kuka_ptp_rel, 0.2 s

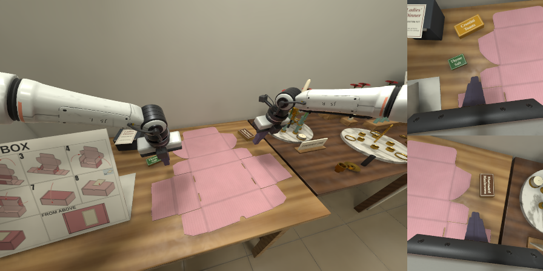R joints 109 48 -125 81 -81 56 21, 605 -340 66, 31 4 -95, 15 -99 1, 0. L joints 114 14 -126 93 -86 58 84, 543 78 65, 31 4 -95, 14 -99 0, 0. Torso joints 309. Camera 155 -14 490, 78 -12 -62, -16 -99 0

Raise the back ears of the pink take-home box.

R: PTP_REL {A1 -2.92, A2 -0.61, A3 -0.41, A4 -0.31, A5 -1.41, A6 -2.87, A7 1.06}
L: PTP_REL {A1 -2.78, A2 -1.12, A3 -1.31, A4 -0.89, A5 -2.50, A6 -1.95, A7 1.77}
L: GRIP(0.3)
